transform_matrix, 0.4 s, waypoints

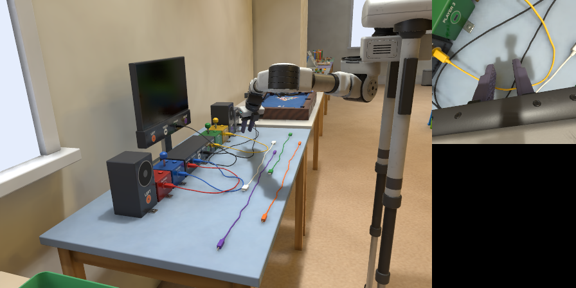R 703 -113 106, 32 -28 -90, -67 -74 0, 28. Base. Camera 301 1341 500, 34 -89 -29, -94 -34 -6
matrix: 0.670 -0.670 0.320 0.703 -0.606 -0.743 -0.284 -0.113 0.428 -0.004 -0.904 0.106; gripper: 0.028
base: 0.000 0.000 0.000

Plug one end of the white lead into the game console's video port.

matrix: 0.328 -0.932 0.151 0.639 -0.844 -0.361 -0.397 -0.174 0.424 0.003 -0.905 0.100
